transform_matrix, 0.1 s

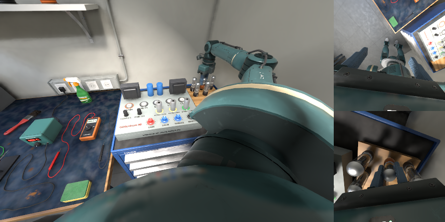R 330 -720 78, 0 0 -100, -16 -99 0, 28. L 360 142 490, 0 0 -100, 0 -100 0, 110. Base. Head -49 44. Camera 83 -62 457, 46 -54 -70, -76 -65 0
right matrix: 0.988 -0.156 -0.001 0.330 -0.156 -0.988 -0.001 -0.720 0.000 0.001 -1.000 0.078; gripper: 0.028
left matrix: 1.000 0.002 0.001 0.360 0.002 -1.000 0.000 0.142 0.001 0.000 -1.000 0.490; gripper: 0.110
base: 0.000 0.000 0.000
head: -0.863 0.775

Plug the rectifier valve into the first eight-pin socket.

right matrix: 0.988 -0.158 0.000 0.330 -0.158 -0.988 -0.001 -0.720 0.000 0.001 -1.000 0.115; gripper: 0.000
left matrix: 1.000 0.002 0.001 0.360 0.002 -1.000 -0.001 0.142 0.001 0.001 -1.000 0.490
head: -0.860 0.774
